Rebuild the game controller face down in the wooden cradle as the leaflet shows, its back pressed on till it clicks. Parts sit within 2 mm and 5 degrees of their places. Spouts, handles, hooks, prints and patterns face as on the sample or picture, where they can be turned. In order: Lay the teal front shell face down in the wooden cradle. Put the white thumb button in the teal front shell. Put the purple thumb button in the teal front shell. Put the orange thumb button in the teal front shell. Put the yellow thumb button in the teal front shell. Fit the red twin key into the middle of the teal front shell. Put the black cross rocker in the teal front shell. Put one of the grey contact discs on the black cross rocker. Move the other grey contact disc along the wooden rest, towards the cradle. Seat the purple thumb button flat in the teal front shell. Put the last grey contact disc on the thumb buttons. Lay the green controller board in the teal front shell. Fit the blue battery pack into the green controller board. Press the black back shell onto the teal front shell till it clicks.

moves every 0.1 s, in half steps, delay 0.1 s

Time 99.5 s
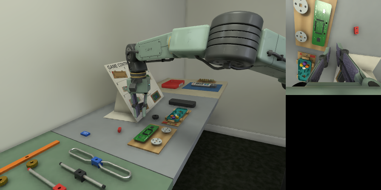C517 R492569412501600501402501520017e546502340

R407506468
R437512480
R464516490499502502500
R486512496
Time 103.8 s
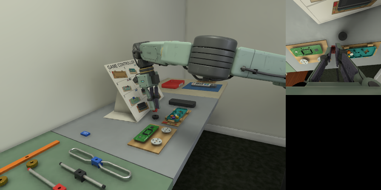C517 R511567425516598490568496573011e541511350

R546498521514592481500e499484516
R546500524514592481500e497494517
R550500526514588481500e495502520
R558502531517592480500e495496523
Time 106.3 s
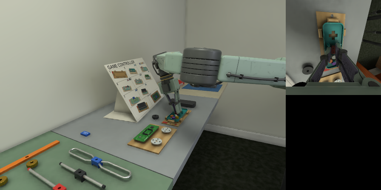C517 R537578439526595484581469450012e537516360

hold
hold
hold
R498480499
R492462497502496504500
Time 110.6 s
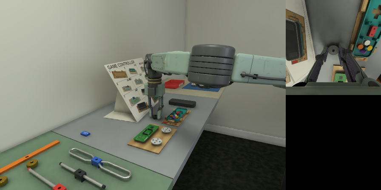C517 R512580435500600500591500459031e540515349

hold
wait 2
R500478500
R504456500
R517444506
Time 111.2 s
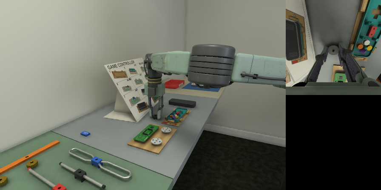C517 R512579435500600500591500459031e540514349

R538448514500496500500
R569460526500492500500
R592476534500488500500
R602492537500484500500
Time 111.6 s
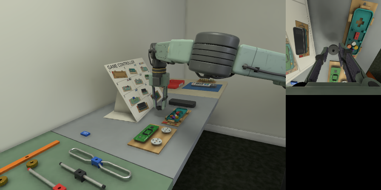C517 R520568438500600500592500462031e541508350

R597500537499484497500
R586508532499488497500
R567512525501492498500
R541520514
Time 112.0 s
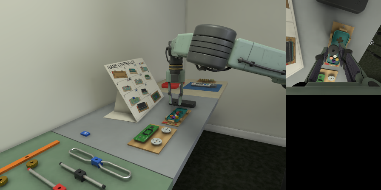C517 R539568445500600500596500471031e541505355

R517522506
R504516500
R500506500
hold
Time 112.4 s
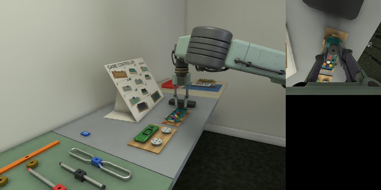C517 R545572447500600500596500473031e540506356

hold
hold
R498516499
R498532499499502502500
R500534500
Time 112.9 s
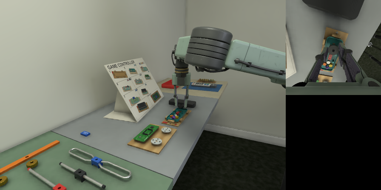C517 R545573447500600500596500473031e540506356

R500526500
R500512500
R500504500
hold
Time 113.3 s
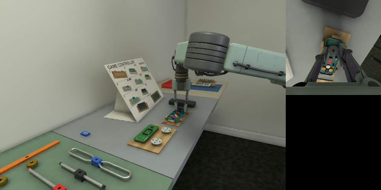C517 R544578447499600500596500472031e540508357

hold
R500502500500500500510
R500502500500500500506
hold
hold
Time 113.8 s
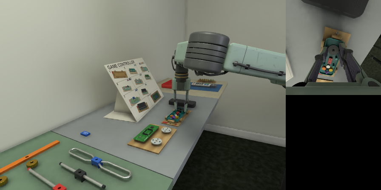C517 R544578447499600500596500472036e540508357

hold
hold
R499484497
R496466491500498500500
R484458469500490500500
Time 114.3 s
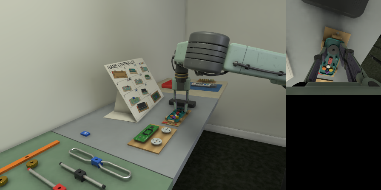C517 R544577446500600500596500472037e540508357

R472466443500478500500
R457478417501454498500
R451486404500434500500
R448492397500422500500
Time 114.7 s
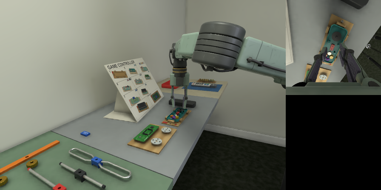C517 R539570436500600500599500489037e544504346

R448496397500416500500
R450498398500416500500
R450500398498422499500
R455502409498442499500
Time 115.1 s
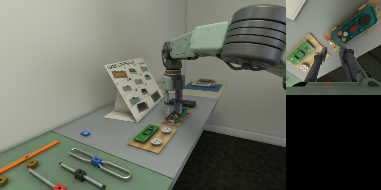C517 R528569415500600501589500545037e553501328

R463506427500462500500
R476510452499480502500
R487514475
R496512491
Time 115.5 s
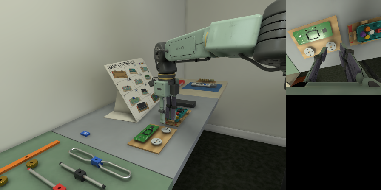C517 R521570399500600501571500571037e561500318

hold
R500500500
hold
hold
hold
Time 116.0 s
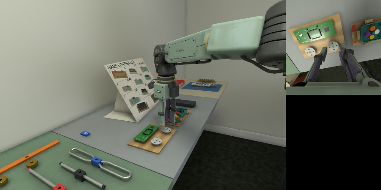C517 R520571398500600500571500571037e561501318

R500520500500500500510
R499540497
R499544497
R500530500
R502514501
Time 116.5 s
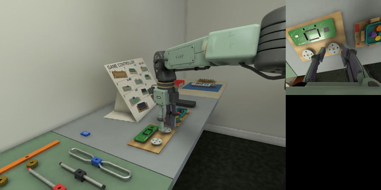C517 R520577398500600500571500571047e560504318

hold
hold
hold
R500500500500500500486
hold
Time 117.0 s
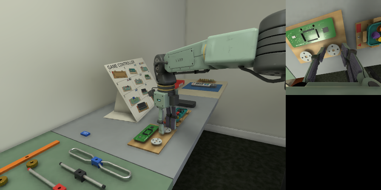C517 R520579398500600500571500571047e560505318

hold
hold
hold
hold
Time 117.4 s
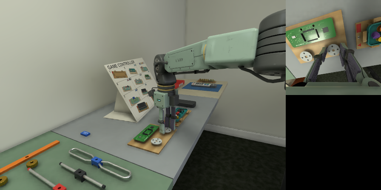C517 R520579398500600500571500571037e560505318

R500500500500500500494
hold
hold
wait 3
R500480500
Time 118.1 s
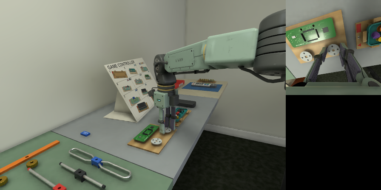C517 R520579398500600500571500571037e560505318

R503460507500498500500
R515454528500488500500
R527464555500472500500e482478533
R536478574500448500500e469488547
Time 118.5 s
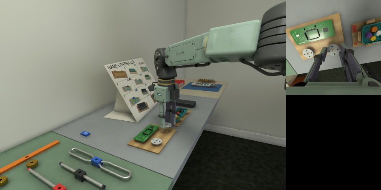C517 R521573400500600500568500573037e560501319

R541486586500426500500e460502553
R542494585500412500500e464496555
R539498578501408498500e462508557
R537500573503408499500e470500556
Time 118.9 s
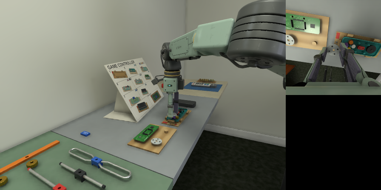C517 R529570416500600499528501596037e553500330

R536500574502408501500e470498559
R539502578500408500500e468506567
R541502582500412500500e469504573
R539506578500430500500
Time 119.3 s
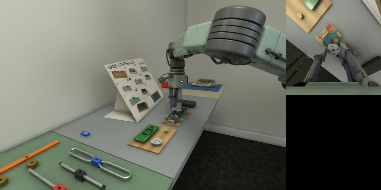C517 R537570432500600499464500593037e546500342

R535506569502450501500
R524514545502472501500
R511516523
R504512509501498498500
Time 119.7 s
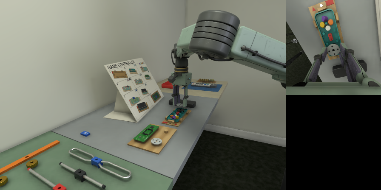C517 R544571445499600499432500573037e543498356

hold
hold
hold
hold
R500512500
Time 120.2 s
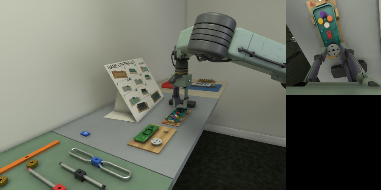C517 R545573447500600500431500573037e542499357

R501522498
R501522498
R498516499
R500510500
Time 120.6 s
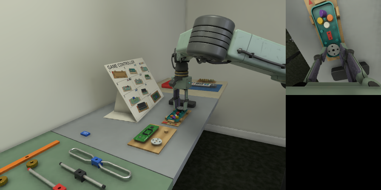C517 R545576446500600500432500573037e542500357

R500504500
hold
hold
hold
R500500500500500500510
